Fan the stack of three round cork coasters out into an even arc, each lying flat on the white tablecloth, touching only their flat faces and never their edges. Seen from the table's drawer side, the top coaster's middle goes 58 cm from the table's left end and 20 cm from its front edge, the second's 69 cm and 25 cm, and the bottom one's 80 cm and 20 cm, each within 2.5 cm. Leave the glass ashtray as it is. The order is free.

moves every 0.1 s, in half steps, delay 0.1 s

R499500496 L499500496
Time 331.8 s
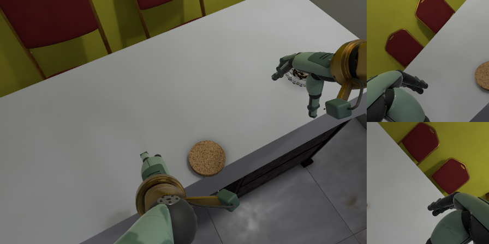C560 R544600318500600500455500589080t513490603i518589604m503590605e607549279 L482616282500600500545500411081t513510603i518411604m503410605e476533224

R499504496 L499506498
R499516498e497518503 L499518498e499520504
R499534498e497536503 L499534498e499538502
R499546498e497544503 L499546498e498546506
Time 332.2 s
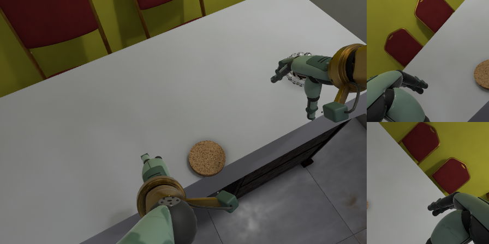C560 R544604318500600500455500589080t513490603i518589604m503590605e607553280 L482620282500600500545500411081t513510603i518411604m503410605e475537224

R501550498e497542503 L501550496e497548510
R501546496e497542503 L501548496e500546508
R499540496e497540503 L499542496e501544504
R499538496e495540503 L499538496e499542502
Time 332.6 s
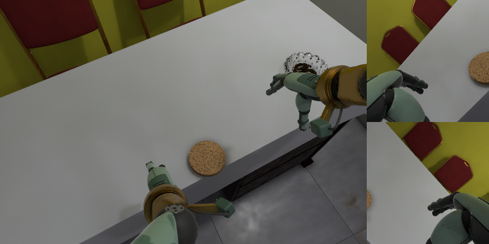C560 R544614319500600500455500589080t513490603i518589604m503590605e607563280 L482630282500600500545500411081t513510603i518411604m503410605e475547225

R499534496e496540501 L499534498e500540500
R499522498e498534499 L499524498e501534496
R499508498 Le501518498
hold
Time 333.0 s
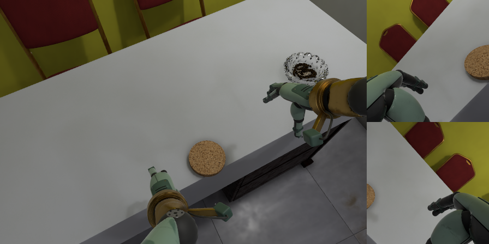C560 R544620318500600500455500589080t513490603i518589604m503590605e607569279 L482636282500600500545500411081t513510603i518411604m503410605e475553224

hold
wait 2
Rt501500500i500501500 L499502498
Rt520513502i501508497m500504499
Rt544538495i502516491m500514497
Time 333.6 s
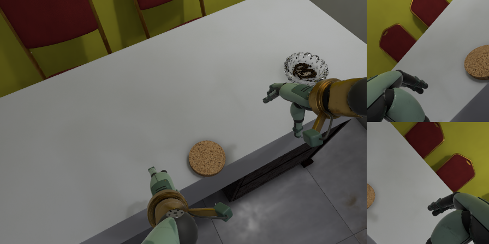C560 R544620318500600500455500589080t514490603i518589604m503590605e607569279 L482636282500600500545500411081t513510603i518411604m503410605e475553224

Rt549562479i504529480m500530489
Rt526575463i504526479m500528487
Rt494566463i503516485m500520487
hold
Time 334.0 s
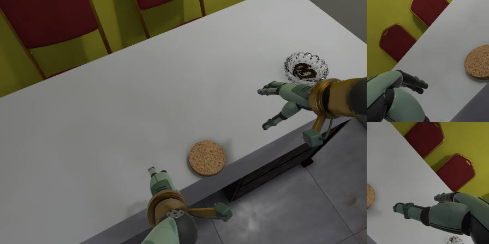C560 R544620318500600500455500589048t567558580i522617586m503619595e607569279 L482636282500600500545500411081t513510603i518411604m503410605e475553224

Rt483519489i500502497m500507494
Rt492505498
R496506493499498502500t495502499i500501499m500503497 L491500493
R481524478496494507500 L470500481
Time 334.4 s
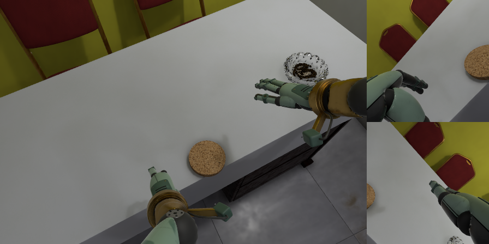C560 R543620318500600500455500589025t549586562i522620581m503628587e607569280 L482636282500600500545500411081t513510603i518411604m503410605e475553223

R467542463492490512500 L450500471
R458550457492488514500 L439502468
R457554454492488514500 L435502465
R457556454490488514500t499501500 L437500465
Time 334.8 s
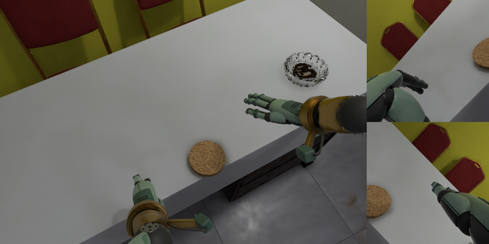C560 R537628312492600495449501586025t546587562i522620581m503628586e606571282 L472636277500600500545500411081t513510603i518411604m503410605e469554217

R459556455489488516500 L440500468
R459556455491488516500t500500501 L451500474
R458558457492488514500 L466500480
R460560459490488514500t501500500 L484500489
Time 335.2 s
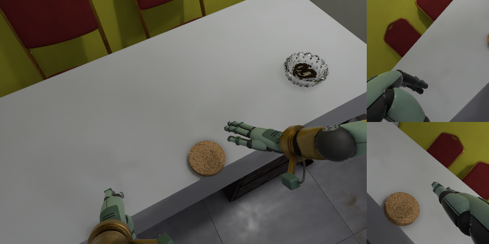C560 R526642301481597486440500580024t546588562i522620581m503629586e598578290 L459635270500600500545500411081t513510603i518411604m503410605e463555207

R465562463490490514500
R476562474
R488552484
R496528493501500502500t501500500
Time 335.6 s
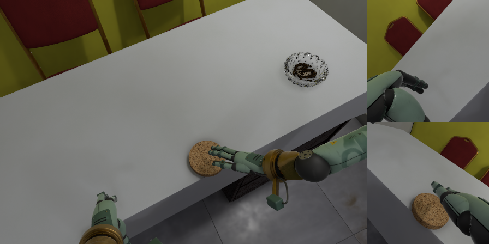C560 R519655294476595479436501577024t547587562i522620581m503629586e593589296 L457636269500600500545500411081t513510603i518411604m503410605e463555207

R499508496
hold
hold
Rt499500500
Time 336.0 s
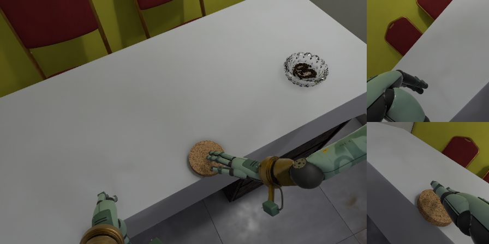C560 R518657293475595479436500577025t548587562i522620581m503629586e593591296 L457635269500600500545500411081t513510603i518411604m503410605e463555207

hold
R502512499
R501530498
R501536498t498501500
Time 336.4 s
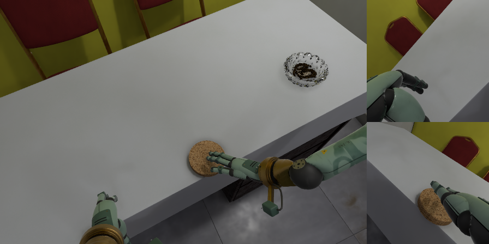C560 R519659293475594479436500577025t548587562i522620581m503629586e593591296 L457636269500600500545500411081t513510603i518411604m503410605e463555207

R502532499
R502522499t501500500
Rt501500500
hold
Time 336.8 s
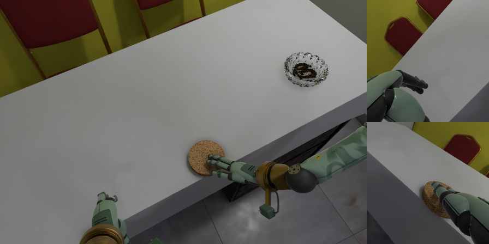C560 R518665293474595480436499577025t547587562i522620581m504631583e592597297 L457635269500600500545500411081t513510603i518411604m503410605e463555207

hold
R501508498m499497503
R501514498t501500500m499497504
Rm498496505
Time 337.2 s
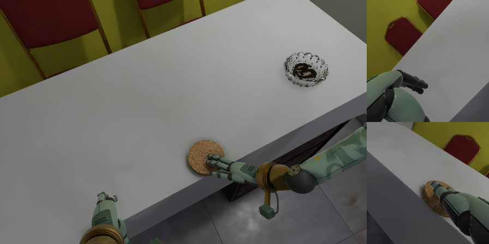C560 R518666293474595480436498577026t547587562i522620581m506632581e591598297 L457635269500600500545500411081t513510603i518411604m503410605e463555207

R503508497m497496506
R502506499497500497500t499500500m496493508
Rm496492509
Rm495491511
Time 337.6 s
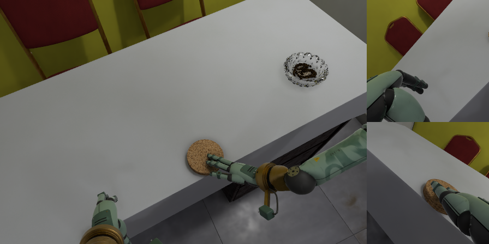C560 R518666294474595481436498576027t547587562i522620581m506633580e591598297 L457636269500600500545500411081t513510603i518411604m503410605e463555207

Rm495493509
Rm495492509
R501506496m495491510
R495506496m495490511
R490506499m495489511
R486508498m495489512
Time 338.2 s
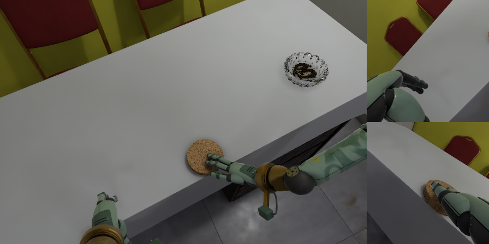C560 R517666294474595481436498576026t547587562i522620581m504632581e590598297 L457635269500600500545500411081t513510603i518411604m503410605e463555207

R484508498
R484510499m497490511
R482510499m499489512
R482510499m499488512
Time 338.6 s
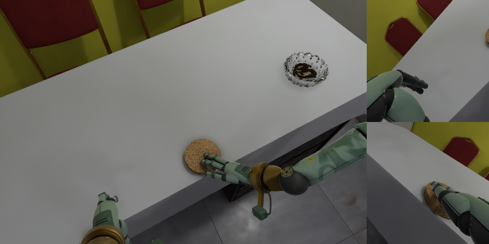C560 R514666294473595482436496577026t547587562i522620581m501631582e586599298 L458635269499600500545500411081t513510603i518411604m503410605e463555208

R482510497m500487513
R485508496m499486514
R487510494
R491510495m499486514
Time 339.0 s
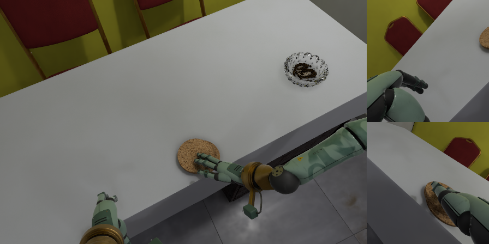C560 R510666295473595482436496577025t547587562i522620581m503630583e583599299 L457636269500600500545500411081t513510603i518411604m503410605e463555207

R495510496
R495510496m498485514
Rm497485514
R497510495
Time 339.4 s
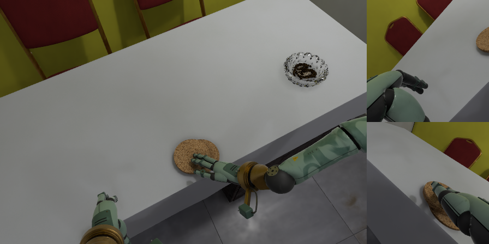C560 R508666295473595482436496577025t547587562i522620581m505630584e581599299 L457636269500600500545500411081t513510603i518411604m503410605e463555207

Rm496485514
R499510496
R497512495m495485513
R497512495
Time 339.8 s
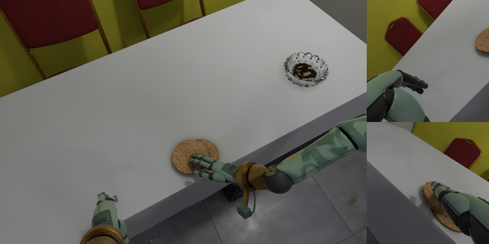C560 R507666295473595482436496577025t547587562i522620581m505629586e580599299 L457635269500600500545500411081t513510603i518411604m503410605e463555207

R499512496m495486513
R499512496
hold
hold
hold
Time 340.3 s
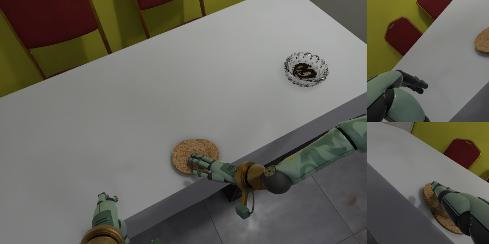C560 R506665295472595483436495577024t547587562i522620581m503628587e580599299 L458635269500600500545500411081t513510603i518411604m503410605e463555208

R501514502
R500516508m497487511
R501516513
R500516515m495489510
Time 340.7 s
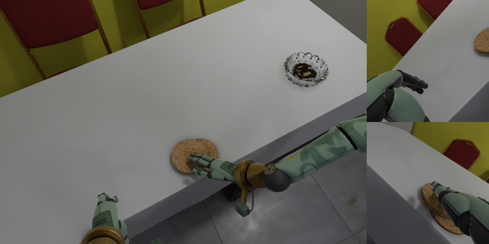C560 R506665297472595483436495576024t547587562i522620581m506627588e580599299 L458635268500600500545500411081t513510603i518411604m503410605e463555208

R499516516
R500514515m493489510
R502514513m492488510
R502514513m492489510
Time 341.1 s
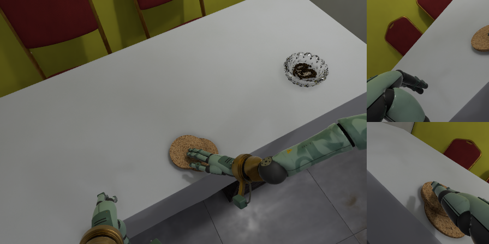C560 R505666300473595482435495576024t547587562i522620581m507628587e580598299 L457636269500600500545500411081t513510603i518411604m503410605e463555208

R502514515
R502516515m491490509
R502514513m490490509
R505512512
